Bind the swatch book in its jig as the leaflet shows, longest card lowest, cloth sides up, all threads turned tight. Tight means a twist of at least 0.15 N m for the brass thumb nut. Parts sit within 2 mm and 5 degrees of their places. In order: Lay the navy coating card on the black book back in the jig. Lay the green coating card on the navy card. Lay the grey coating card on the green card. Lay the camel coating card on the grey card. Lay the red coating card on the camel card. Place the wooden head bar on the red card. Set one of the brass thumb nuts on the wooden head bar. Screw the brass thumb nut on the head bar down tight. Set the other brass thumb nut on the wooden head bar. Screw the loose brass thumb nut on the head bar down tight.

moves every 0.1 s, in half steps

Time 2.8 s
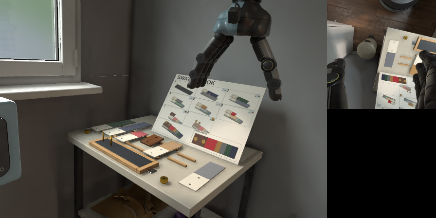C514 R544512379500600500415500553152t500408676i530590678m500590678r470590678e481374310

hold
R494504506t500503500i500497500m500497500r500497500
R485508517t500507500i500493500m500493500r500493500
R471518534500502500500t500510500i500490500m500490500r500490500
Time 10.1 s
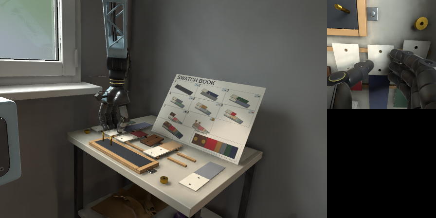C514 R456579479500600499426501567033t500471676i530527678m500527678r470527678e461430397

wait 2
R500486500m500490497
R495472501
R477460508500506500500
R456462512500512500500
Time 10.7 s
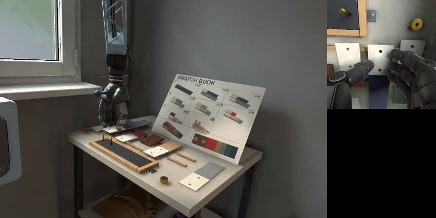C514 R455575480500600499426501568033t500471676i530527678m500527678r470527678e460427396

R438476515500528500500
R437492509500544500500
R462494485500552500500
R496486459500554500500
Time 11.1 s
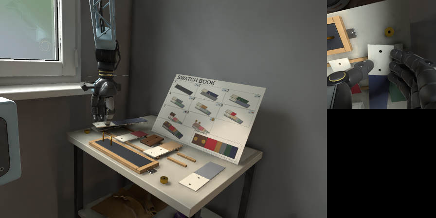C514 R444572481500600499446501584033t500471676i530527678m500527678r470527678e450424396

R527478442500554500500
R541478441500554500500
R546482446500554500500
R547482447500554500500
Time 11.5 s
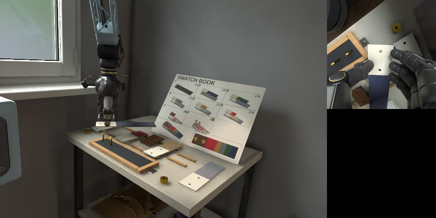C514 R451568470500600500482500598033t500471676i530527678m500527678r470527678e449414390

R549480448500554500500
R549480448500554500500
R549480448500554500500
R550482446498554499500
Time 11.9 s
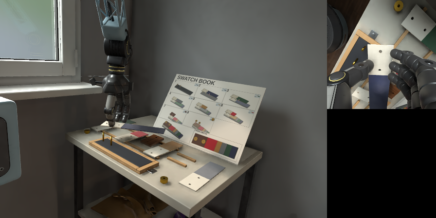C514 R460564459499600501520500598033t500471676i530527678m500527678r470527678e450407384

R549482448499554497500
R548484449499552497500
R545486454500546500500
R540492463500540500500
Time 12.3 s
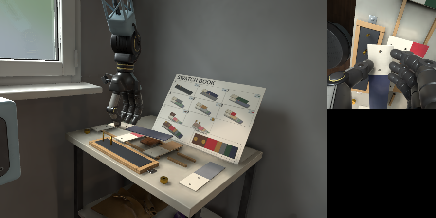C514 R470561449500600501553499585033t500471676i530527678m500527678r470527678e450401379

R529500473498530499500
R518504481498518499500
R509504492498508499500
hold
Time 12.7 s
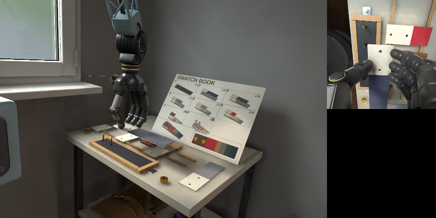C514 R474561445500600501565499576033t500471676i530527678m500527678r470527678e450400378

hold
R498500499
hold
R494500499
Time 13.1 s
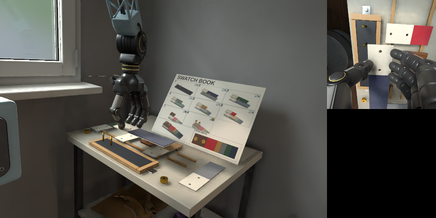C514 R475561445501600500565499576033t500471676i530527678m500527678r470527678e450400379

R479498500
R461500500500502500500
R442500501
R433508500498502499500
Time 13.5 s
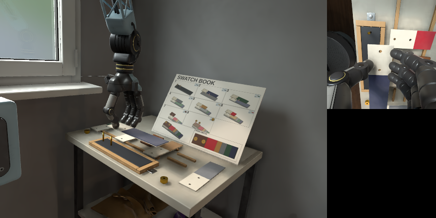C514 R468561445501600500566500575033t500471676i530527678m500527678r470527678e446400379

R433516500
R449524500
R473528498
R492522498
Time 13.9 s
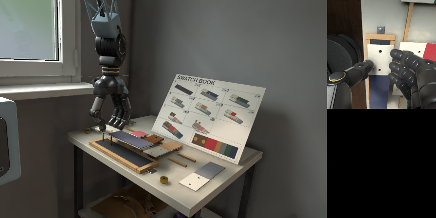C514 R458565445501600499566500575033t500471676i530527678m500527678r470527678e440401381

hold
R500502500
hold
R500500500
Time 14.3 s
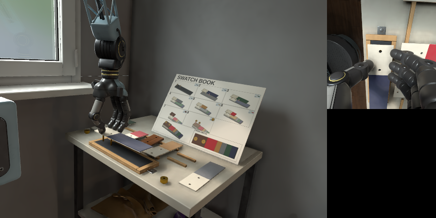C514 R457567445501600499566500575033t500471676i530527678m500527678r470527678e440402382

hold
R500502500499500502500
R500506500
R502510501501502503500
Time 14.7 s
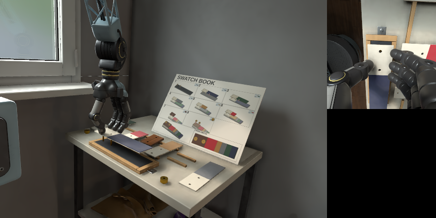C514 R457568445500600499566501575033t500471676i530527678m500527678r470527678e441403383

R500510500
R501510498500500500500
R500512500
R500512500
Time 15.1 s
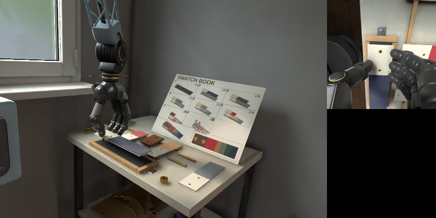C514 R457570445500600499567501575033t500471676i530527678m500527678r470527678e441404384

R500512500
R501510498
R500510500
R500510500
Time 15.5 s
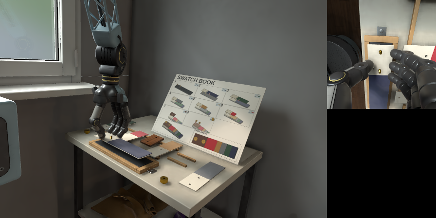C514 R457572445500600499567501575033t500471676i530527678m500527678r470527678e442406385

R500512500
R500512500
R500512500
R500510500
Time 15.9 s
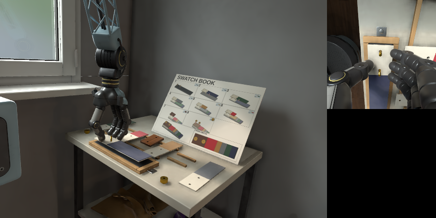C514 R457575445500600499567501575033t500471676i530527678m500527678r470527678e442407386

R501510498
R500510500
R500512500
R500512500
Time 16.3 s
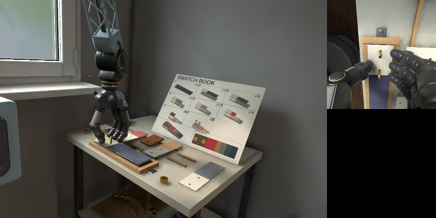C514 R457577445500600499567501575033t500471676i530527678m500527678r470527678e442409387

R501510498
R501506498
R500500500
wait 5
R501500498t500520493r500491497
Rt500512495i500496498m500495498r500496498
Rt500499499i500504500m500504500r500504500
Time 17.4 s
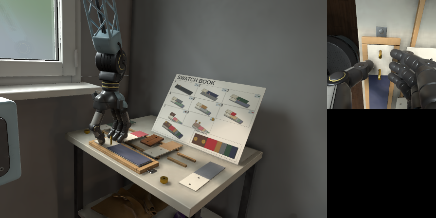C514 R457577445500600499567501575033t500471676i530527678m500527678r470527678e442409388

Rt500491500i500509500m500509500r500509500
Rt500489500i500510500m500509500r500509500
Rt500490501i500507500m500508500
Rm500503500r500503500
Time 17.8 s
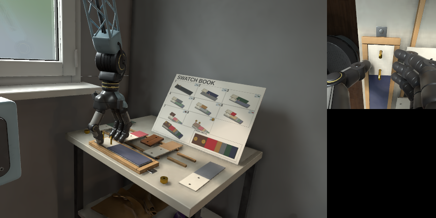C514 R457577445500600499567501575050t500463675i530536678m500536678r470536678e442409388

Rt500498500
hold
hold
R500484500
R499466502
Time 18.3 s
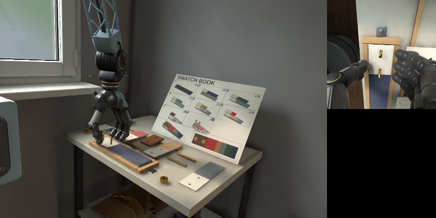C514 R457576445500600499567501575052t500461676i530537678m500537678r470537678e442409387

R496448507500492500500
R494444515500484500500
R489452531500468500500
R485464542500454500500
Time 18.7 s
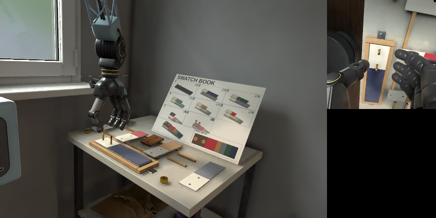C514 R456566449500600500554500584052t500461676i530537678m500537678r470537678e441403383

R480480551500444500500
R479492555500444500500
R479500555499444502500
R478502557501444503500
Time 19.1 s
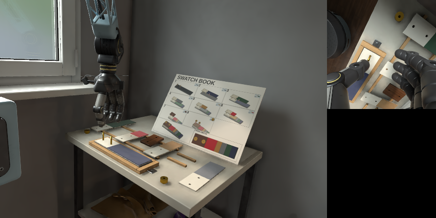C514 R451564460500600499518501598052t500461676i530537678m500537678r470537678e444406385

R479502555502444501500
R479504555502444501500
R477508556502444501500
R478512557502444501500
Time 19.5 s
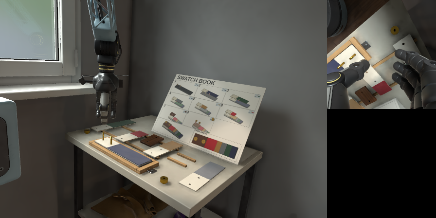C514 R447565471500600499479500598052t500461676i530537678m500537678r470537678e448413390

R479514555502444501500
R479514555503446499500
R479518552500446500500
R480520551502446501500
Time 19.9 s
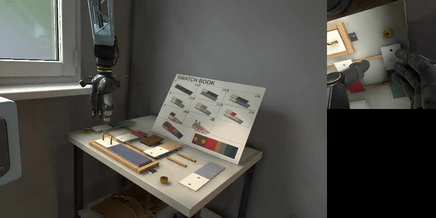C514 R443568482500600499443501582052t500461676i530537678m500537678r470537678e450422395

R483520546502450501500
R488520537503460499500
R489522526502474501500
R492524518502488501500
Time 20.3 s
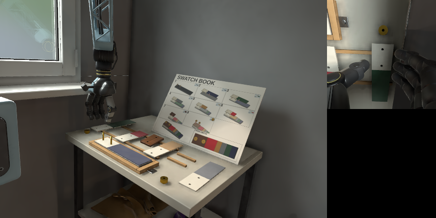C514 R440573489499600500425500566052t500461676i530537678m500537678r470537678e452430399

R497516510
hold
hold
R501500498500500500500
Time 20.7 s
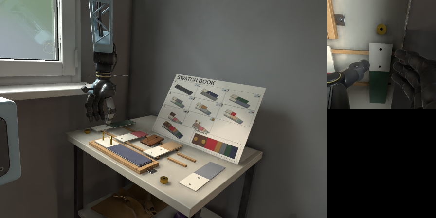C514 R440574490500600500424500565052t500461676i530537678m500537678r470537678e452432400

hold
R500502500
R502506501
R502510501498502499500
R502512501
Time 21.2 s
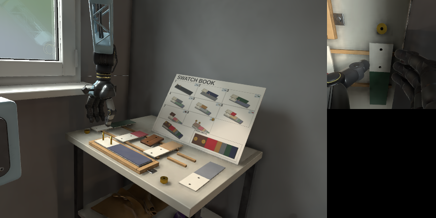C514 R440576490500600499425500566052t500461676i530537678m500537678r470537678e452433401

R500510500500502500500
R501508498
R501508498
R500508500
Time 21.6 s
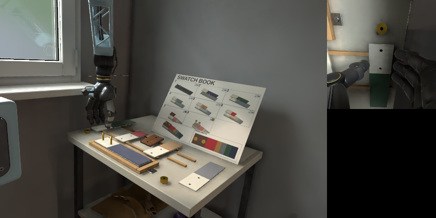C514 R440578490500600499425500566052t500461676i530537678m500537678r470537678e451435402

R500508500
R500508500
R500508500
hold
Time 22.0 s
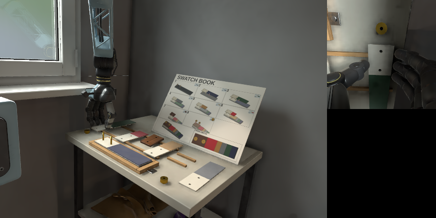C514 R440579490500600499425500566052t500461676i530537678m500537678r470537678e451436402

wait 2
Rt500501500i500499500m500498500r500499500
Rt500504500i500496500m500495500r500496500
hold
Rt500504500i500496500m500495500r500496500
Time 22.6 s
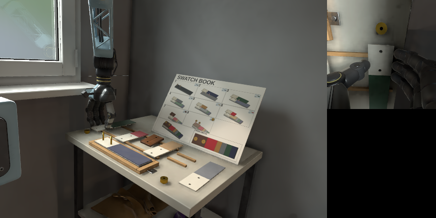C514 R440579490500600500425500566047t500463676i530534678m500533678r470534678e451436402

Rt500504500i500496500m500495500r500496500
Rt500504500i500496500m500495500r500496500
Rt500504500i500496500m500495500r500496500
Rt500504500i500496500m500495500r500496500
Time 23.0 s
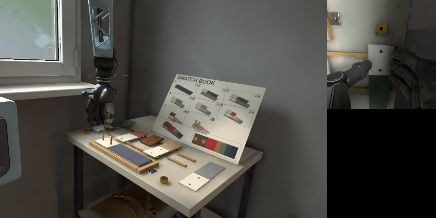C514 R440579490500600500425500566039t500467676i530530678m500529678r470530678e451436402

Rt500504500i500496500m500495500r500496500
Rt500504500i500496500m500495500r500496500
Rt500504500i500496500m500495500r500496500
Rt500499500i500496500m500495500r500496500
R501502498i500501500m500494500r500501500
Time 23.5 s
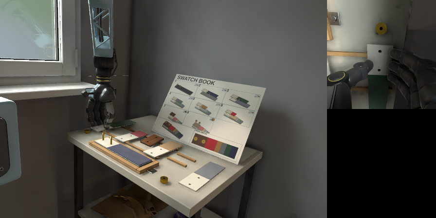C514 R440579490500600500425500566033t500469676i530526678m500525679r470526678e451436402

Rt500507498i500497499m500496499r500497499
Rt500515495i500494498m500493497r500495498
Rt500522493i500491497m500490496r500491497
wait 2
R501486498
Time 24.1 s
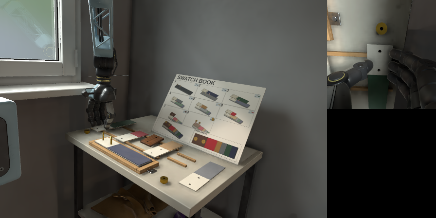C514 R440579490500600500425500566033t500469676i530525678m500525678r470525678e451436402

R502470497500504500500
R504456489500518500500
R510456476500534500500
R516464461498548499500
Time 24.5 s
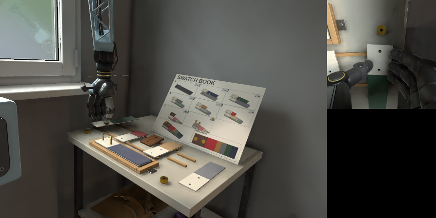C514 R440573488500600500431500572033t500469676i530525678m500525678r470525678e451429399

R523470449498556499500
R523476441500560500500
R524480440500560500500
R525484438500558500500
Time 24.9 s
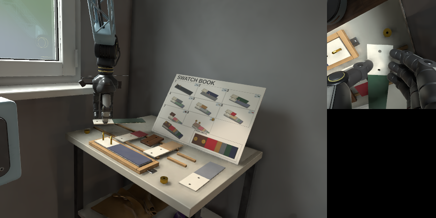C514 R445567476500600500468500595033t500469676i530525678m500525678r470525678e449418393

R525486438498558499500
R525486438498560499500
R526486439498560499500
R526488439500558500500
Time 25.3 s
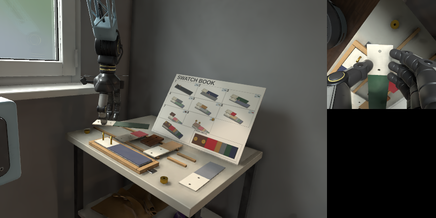C514 R450565466500600500504500600033t500469676i530525678m500525678r470525678e446409387

R525490438500558500500
R525492438498558499500
R525496438498558499500
R522502446498552499500
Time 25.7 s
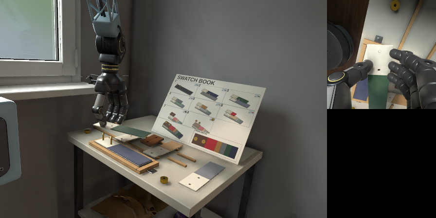C514 R455563452500600501548499588033t500469676i530525678m500525678r470525678e443402382

R517510454498542499500
R512518472498526499500
R506524485498514499500
R503516495
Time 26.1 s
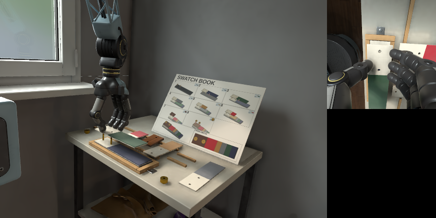C514 R458566445500600500566500575033t500469676i530525678m500525678r470525678e441402382

R501506498
hold
hold
hold
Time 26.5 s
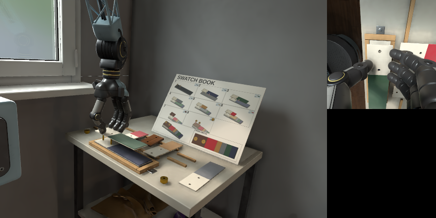C514 R458567445501600500566500575033t500469676i530525678m500525678r470525678e441402382

R500502500
R498504499502500501500
R498508499
R498510499
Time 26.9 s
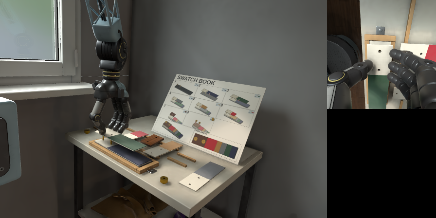C514 R458568445500600500566500575033t500469676i530525678m500525678r470525678e442403382

R500512500
R500512500
R500512500500502500500
R500510500
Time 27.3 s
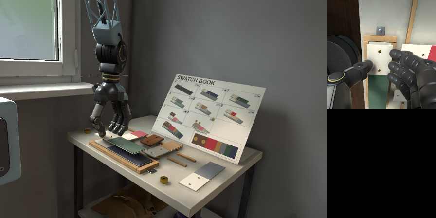C514 R458571445500600500567500575033t500469676i530525678m500525678r470525678e442404384

R500510500
R500510500
R500512500
R500512500
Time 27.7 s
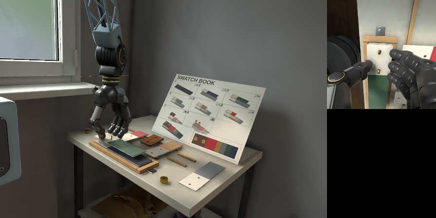C514 R458573445500600500567500575033t500469676i530525678m500525678r470525678e442406385

R501512498
R501512498
R500512500
R500512500
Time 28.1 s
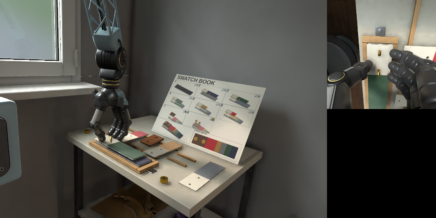C514 R458575445500600500567500575033t500469676i530525678m500525678r470525678e443407386

R500510500
R500510500
R502508501
R500500500
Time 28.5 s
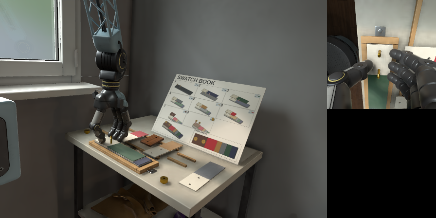C514 R458576445500600500567500575033t500469676i530525678m500525678r470525678e443408387

hold
R500500500
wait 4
Rt500516495i500494498m500493497r500494498
Rt500504498i500503500m500502499r500503500
Rt500494500i500510500m500510500r500510500
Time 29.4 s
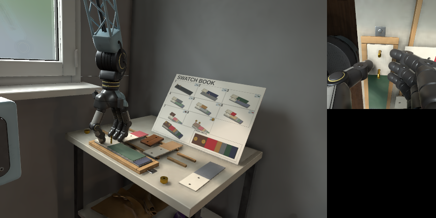C514 R458576445500600500567500575033t500470675i530527678m500527678r470527678e443408387

Rt500491500i500511500m500511500r500511500
Rt500489500m500510500
Rt500494500m500505500
Rr500501500
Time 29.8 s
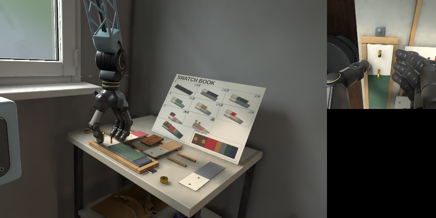C514 R458576445500600500567500575053t500461675i530537678m500537678r470537678e443408387

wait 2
R500484500
R503466499500498500500
R514446492500492500500
R531442479500482500500
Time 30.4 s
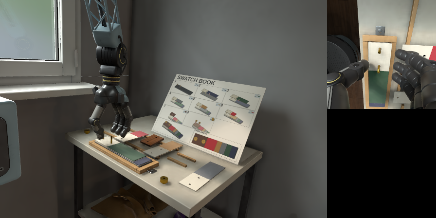C514 R459571445500600500565499576053t500461675i530537678m500537678r470537678e443404384

R556458463500466500500
R576480449500452500500
R589500443499444502500
R592506442499442502500
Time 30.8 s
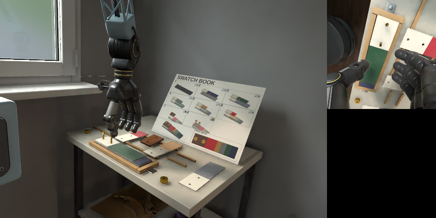C514 R472565436500600501540499592053t500461675i530537678m500537678r470537678e455399376

R592508442499444502500
R590508441500444500500
R589508443500444500500
R590508441500444500500
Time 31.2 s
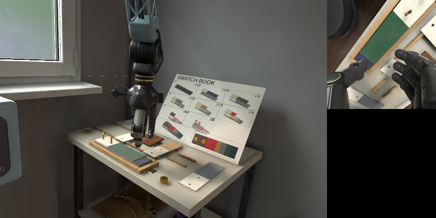C514 R490567425500600501501499600053t500461675i530537678m500537678r470537678e473399368

R592510442500444500500
R592510442500444500500
R589508443500444500500
R589508443498444499500
